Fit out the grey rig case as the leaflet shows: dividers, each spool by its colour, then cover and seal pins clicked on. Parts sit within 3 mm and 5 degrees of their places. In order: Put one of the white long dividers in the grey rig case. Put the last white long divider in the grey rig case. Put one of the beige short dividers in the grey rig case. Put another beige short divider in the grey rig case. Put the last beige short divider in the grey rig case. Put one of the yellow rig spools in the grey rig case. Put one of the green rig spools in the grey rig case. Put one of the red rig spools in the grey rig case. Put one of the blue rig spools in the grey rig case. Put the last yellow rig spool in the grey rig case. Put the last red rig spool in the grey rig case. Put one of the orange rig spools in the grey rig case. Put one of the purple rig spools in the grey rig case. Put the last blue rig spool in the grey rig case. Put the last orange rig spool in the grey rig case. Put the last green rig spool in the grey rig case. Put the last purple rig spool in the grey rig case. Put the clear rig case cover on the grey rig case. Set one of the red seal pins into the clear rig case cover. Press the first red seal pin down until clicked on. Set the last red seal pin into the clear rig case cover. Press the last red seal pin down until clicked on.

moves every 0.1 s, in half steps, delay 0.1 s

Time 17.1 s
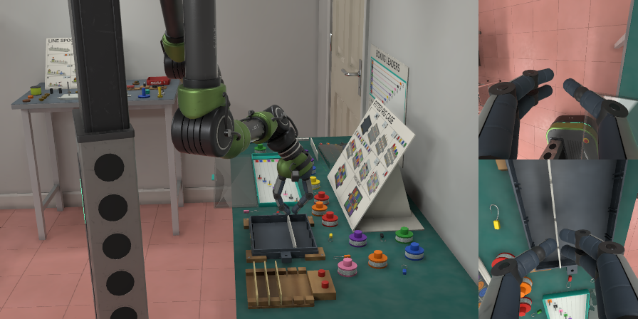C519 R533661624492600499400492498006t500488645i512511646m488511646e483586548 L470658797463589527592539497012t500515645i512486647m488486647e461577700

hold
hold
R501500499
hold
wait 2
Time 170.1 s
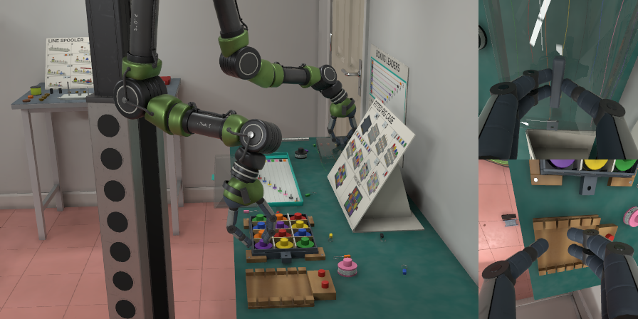C519 R509657572525597494597476508023t500479645i512519647m488519646e440584623 L588661776500600501600500493007t500511644i512486647m488486646e502584732

R481492458507584486500 L370402449503580500500t500473484
R483492459507584486500 L369402445503584500500
R484492461505584488500 L375408437503586500500
R485494465506584489500 L393420418503586500500
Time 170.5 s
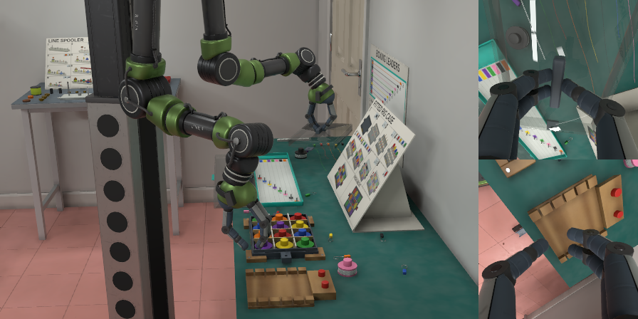C519 R506656565528595485587469463023t500479645i512519647m488519646e443585625 L568646768502600503588500452007t500511644i512486647m488486646e486586722

R486494467508586488500 L413436401503586500500
R488494471509586489500 L434452380503586503500
R489494472510586491500 L452466364503586503500
R490494477512584492500 L467478351503586503500
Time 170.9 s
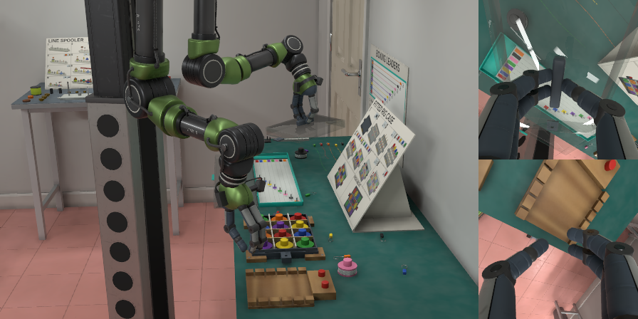C519 R504655559524594476559466426023t500479645i512519647m488519646e446585625 L555636752504600505557502418007t500511644i512486647m488486646e475586714

R491494478513584491500 L477486341501586501500
R491494478513584491500 L483492333501586501500
R493494480513584491500 L488496329501584501500
R493494480513584491500 L488500326501584501500
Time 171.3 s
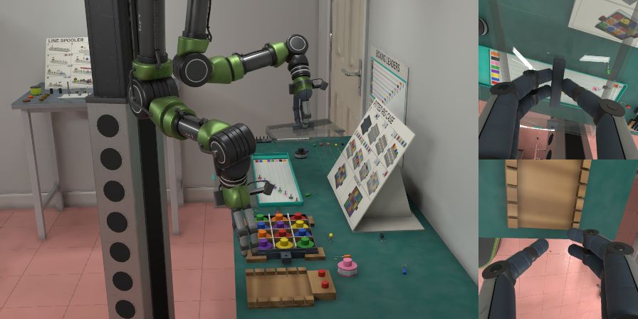C519 R503654556517595473517471406023t500479645i512519647m488519646e448585625 L551634727505600505513504401007t500511644i512486647m488486646e466585713

R493494480513584491500 L485506323501584501500
R493494480513584491500 L477516323500582503500
R493494480512584492500 L470524324500580503500
R493494480512584492500 L462532328500578503500
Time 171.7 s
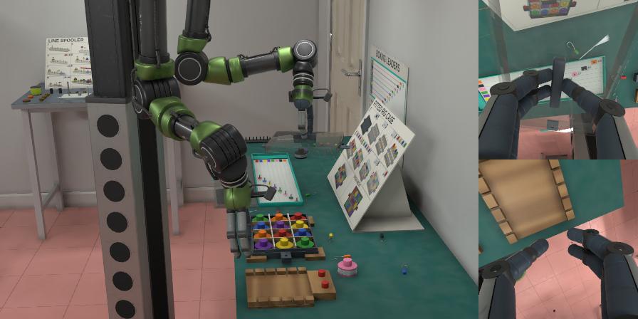C519 R502654552509596475472478407023t500479645i512519647m488519646e450585625 L549635700506600505468506405007t500511644i512486647m488486646e465585721

R493494480513584491500 L457538330500576503500
R493494480513586491500 L452544331500574500500
R493494480513586491500 L448546332500572500500
R491494478513584491500 L445548335500570503500
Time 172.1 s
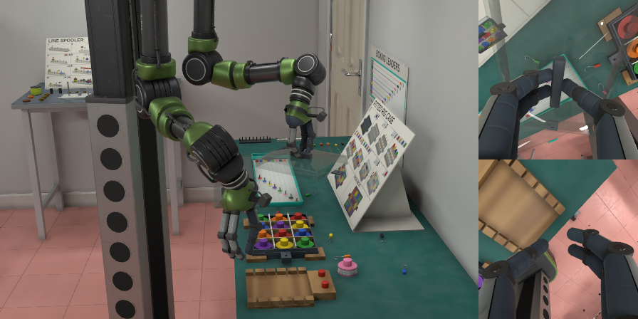C519 R501653549502598479431486429023t500479645i512519647m488519646e451585625 L543641673507600504433507426007t500511644i512486647m488486646e474586725

R490494480513584491500 L445550335500570503500
R490494480513584491500 L445550335500570503500t500474485i500526487m500525488
R491494481512584492500 L443550336501570501500
R493494480512584492500 L446548342501568501500
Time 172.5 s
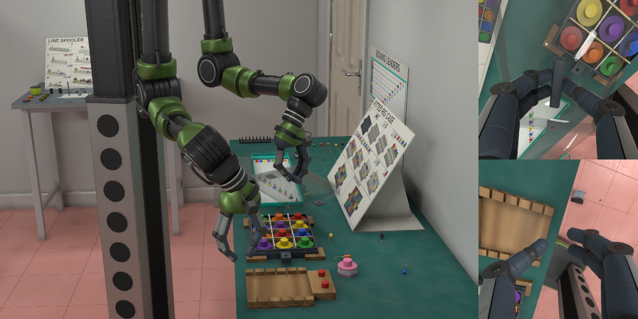C519 R499652546498599487406494467023t500479645i512519647m488519646e451585626 L535649647507600502410507457007t500511644i512487647m488486646e486586717

R491494481512584492500 L448544351501564501500
R491494481512582492500 L455536374500554503500
R491494481512578492500 L465528400499542501500
R492494485509566492500 L477516438499526501500
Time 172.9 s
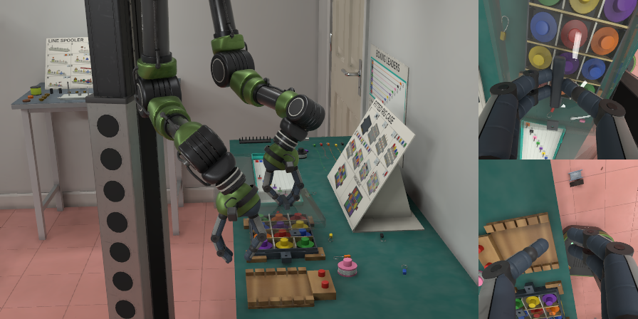C519 R498652542498600495401498512023t500479645i512519647m488519646e451585627 L528657624507600501401507490007t500511644i512487647m488486646e496583699

R494494490506552495500
R496494496503532497500
hold
hold
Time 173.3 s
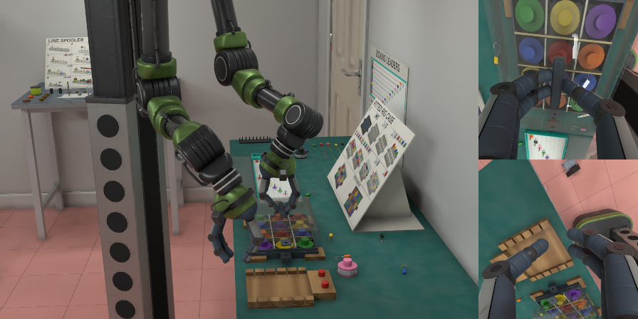C519 R498651540500600500408500538023t500479645i512519647m488519646e451585628 L526658618506600500400506498007t500511644i512487647m488486646e499581692

hold
hold
hold
hold
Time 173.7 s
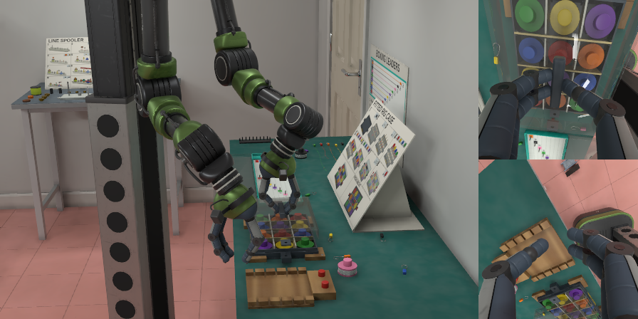C519 R498651540500600500408500540023t500479645i512519647m488519646e451585628 L526658618506600500400506498007t500511644i512487647m488486646e499580692

L498498504
R497498505 L498498507
hold
R498498504
hold
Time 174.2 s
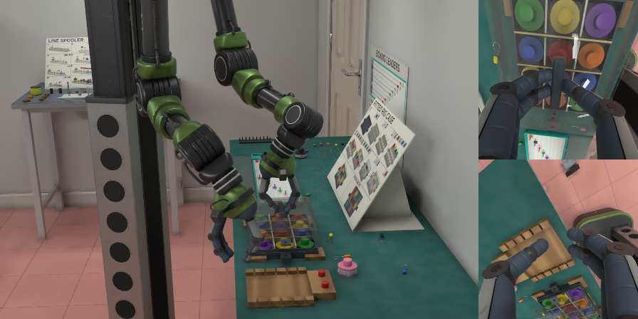C519 R498651540500600500408500539023t500479645i512519647m488519646e451585628 L526658619506600500400506498007t500511644i512487647m488486646e499581692

R500498503
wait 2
L499504501
L497510500500498500500
L497516500
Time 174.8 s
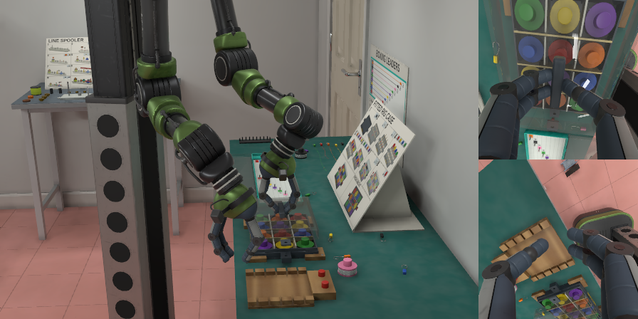C519 R498651541500600500408500539023t500479645i512519647m488519646e451585628 L526659619506600500400506498007t500511644i512487647m488486646e499581692

L497518500
L499520501
L498520504
L500518503
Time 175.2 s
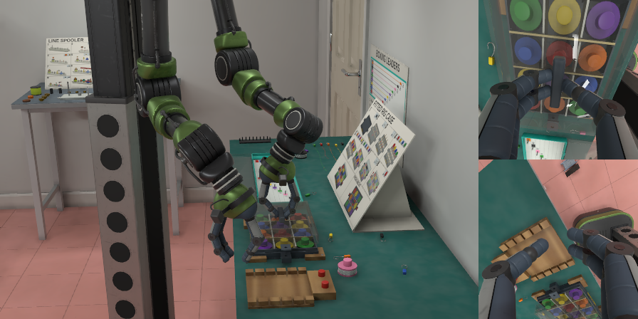C519 R498651541500600500408500539023t500479645i512519647m488519646e451585628 L525662618506600501400506497007t500511644i512487647m488486646e499580691

L500516503
L499514501
L499512501
L499508501
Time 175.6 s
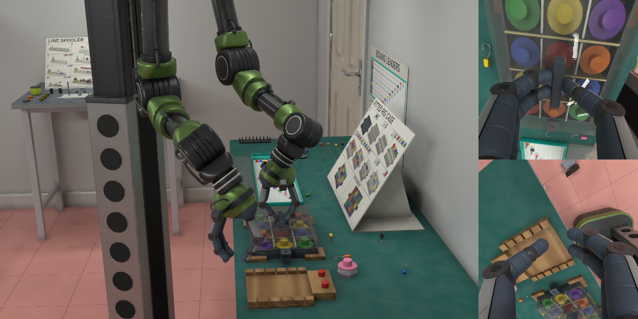C519 R498651541500600500408500539023t500479645i512519647m488519646e451585628 L525665618506600501400506497007t500511644i512487647m488486646e500580690

hold
Lt500475486i500527486m500525487
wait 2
L498506504
L498514504
L497518505
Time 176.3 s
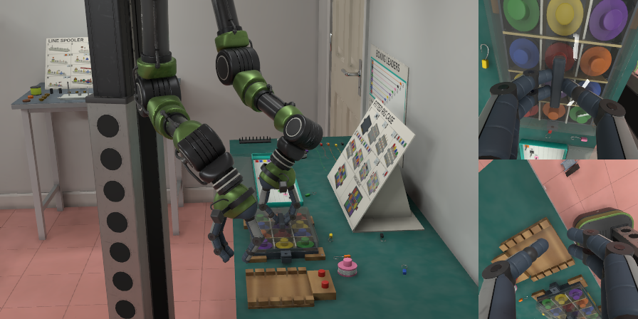C519 R498651541500600500408500539023t500479645i512519647m488519646e451585628 L525666618506600500400506497007t500511644i512487647m488486646e500580690

L498524507
L498530507500500500500
L497532508t500473484i500525488m500524489
L497532508500500500500
